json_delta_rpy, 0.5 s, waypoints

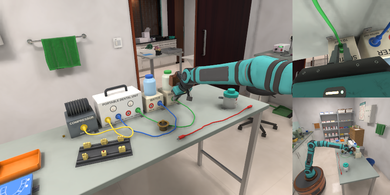R 957 135 51, 60 17 -79, -27 96 0, 13. Camera 36 513 496, 90 -19 -39, -24 -97 -8

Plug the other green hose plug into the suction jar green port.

{"arm": {"position": {"x": 1.2, "y": 0.5, "z": -0.2}, "rotation": {"roll": 0.0, "pitch": -0.2, "yaw": -0.1}, "grip": 0.34}}
